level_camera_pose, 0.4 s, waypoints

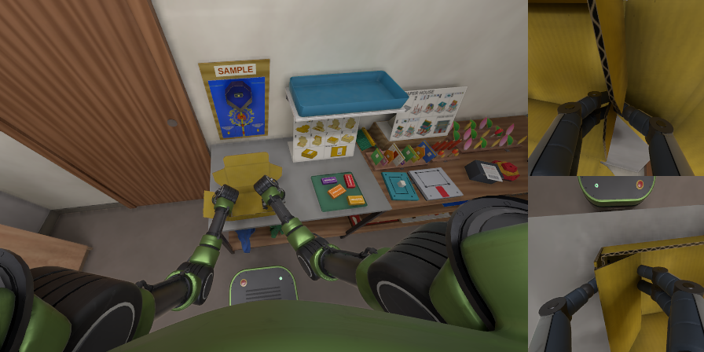R 50 901 390, -10 99 -1, -99 -10 -14, 44, tips 0 -25 144, 12 36 145, -12 36 145. L -195 914 417, 14 93 33, -98 17 -8, 0, tips 0 3 143, 12 -10 147, -12 -10 146. Base. Head -6 57. Camera 1726, 0 84 54, 100 0 0
R512725347490599499401490486044t500500500i500500500m500500500 L451728354514593533402517492000t500500500i500500500m500500500 B500500500 E500500

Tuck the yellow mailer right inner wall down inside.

R514730347496600499401496487033t500501500i500489501m500492500 L451731354514594531402517492000t500476484i500526486m500525487 E501500
